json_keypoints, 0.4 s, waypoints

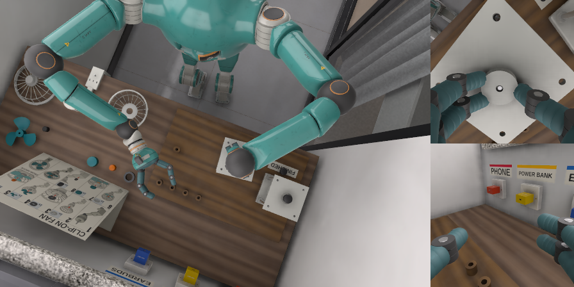R 661 -24 175, 74 66 -7, 67 -75 1, 69, tips 0 -44 145, 12 43 147, -12 43 146. L 518 212 212, -5 6 -100, 81 59 -1, 24, tips 0 20 145, 12 -23 147, -12 -20 146. Base. Camera 542 138 1086, -7 -1 -100, -20 98 0
{"right": {"points": [571.7, -103.3, 183.5, 631.3, 9.6, 174.4, 690.6, -56.8, 175.0], "thumb": [0.0, -43.5, 145.2], "index": [11.5, 42.5, 146.6], "middle": [-11.5, 42.7, 146.5]}, "left": {"points": [523.8, 205.2, 331.4, 535.6, 225.2, 211.6, 500.2, 199.2, 211.9], "thumb": [0.0, 19.7, 144.6], "index": [11.5, -22.8, 146.5], "middle": [-11.5, -19.9, 145.6]}, "base": [0.0, 0.0, 0.000]}

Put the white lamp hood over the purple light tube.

{"right": {"points": [571.7, -103.4, 183.6, 631.1, 9.7, 174.5, 690.8, -57.1, 175.1], "thumb": [0.0, -42.9, 145.2], "index": [11.5, 43.3, 146.3], "middle": [-11.5, 43.4, 146.5]}, "left": {"points": [523.5, 207.0, 323.1, 529.7, 220.5, 203.1, 506.3, 203.3, 203.5], "thumb": [0.0, -12.8, 127.0], "index": [11.5, 6.7, 134.0], "middle": [-11.5, 4.0, 135.1]}, "base": [0.0, 0.0, 0.001]}
